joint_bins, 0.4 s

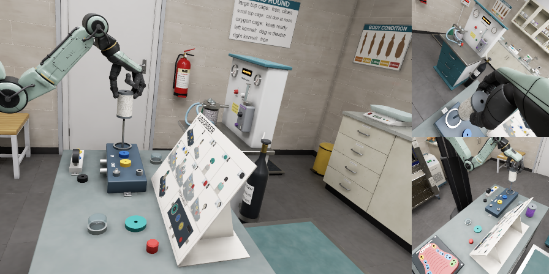R joints -46 26 114 5 -104 -5, 460 442 267, 0 0 -100, 60 80 0, 48, tips 19 21 149, 31 88 150, 7 89 150, -14 51 68. Torso joints 791. Base. Camera 1038 -528 524, -23 92 -33, 95 29 15

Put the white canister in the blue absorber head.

128 125 127 128 133 128 75 128 128 128 128 128 128 128 128 128 128 128 128 128 128 128 128
